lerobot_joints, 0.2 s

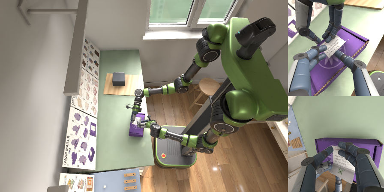R joints -5 4 72 75 -72 71, 513 -13 82, 20 51 -84, -1 -85 -52, 11, tips 0 -15 145, 12 14 147, -12 12 146. L joints -19 -14 93 45 -64 19, 441 -3 80, 68 -40 -61, -70 -62 -37, 20, tips 0 5 144, 12 -31 147, -12 -33 146. Torso joints 777. Base. Camera 488 546 1387, -4 -53 -85, -100 -2 6
{"right_j1.pos": -4.9, "right_j2.pos": 4.2, "right_j3.pos": 72.4, "right_j4.pos": 75.3, "right_j5.pos": -72.4, "right_j6.pos": 71.5, "right_grip.pos": 9, "right_thumb_x.pos": 0.0, "right_thumb_y.pos": -15.3, "right_thumb_z.pos": 145.2, "right_index_x.pos": 11.5, "right_index_y.pos": 13.7, "right_index_z.pos": 146.6, "right_middle_x.pos": -11.5, "right_middle_y.pos": 12.2, "right_middle_z.pos": 146.1, "left_j1.pos": -19.3, "left_j2.pos": -14.1, "left_j3.pos": 93.0, "left_j4.pos": 45.4, "left_j5.pos": -64.3, "left_j6.pos": 19.2, "left_grip.pos": 16, "left_thumb_x.pos": 0.0, "left_thumb_y.pos": 5.1, "left_thumb_z.pos": 144.1, "left_index_x.pos": 11.5, "left_index_y.pos": -31.5, "left_index_z.pos": 147.4, "left_middle_x.pos": -11.5, "left_middle_y.pos": -33.2, "left_middle_z.pos": 146.2, "t1.pos": 776.8, "forward.pos": 0.0, "left.pos": 0.0, "turn_left.pos": 0.0}

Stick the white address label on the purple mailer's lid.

{"right_j1.pos": -3.2, "right_j2.pos": 4.4, "right_j3.pos": 71.5, "right_j4.pos": 76.3, "right_j5.pos": -74.8, "right_j6.pos": 70.8, "right_grip.pos": 3, "right_thumb_x.pos": 0.0, "right_thumb_y.pos": -12.1, "right_thumb_z.pos": 145.2, "right_index_x.pos": 11.5, "right_index_y.pos": 9.6, "right_index_z.pos": 146.6, "right_middle_x.pos": -11.5, "right_middle_y.pos": 9.2, "right_middle_z.pos": 147.1, "left_j1.pos": -19.3, "left_j2.pos": -14.1, "left_j3.pos": 93.0, "left_j4.pos": 45.4, "left_j5.pos": -64.4, "left_j6.pos": 19.3, "left_grip.pos": 16, "left_thumb_x.pos": 0.0, "left_thumb_y.pos": 4.9, "left_thumb_z.pos": 143.7, "left_index_x.pos": 11.5, "left_index_y.pos": -31.6, "left_index_z.pos": 147.3, "left_middle_x.pos": -11.5, "left_middle_y.pos": -32.6, "left_middle_z.pos": 146.2, "t1.pos": 776.4, "forward.pos": 0.0, "left.pos": 0.1, "turn_left.pos": 0.0}
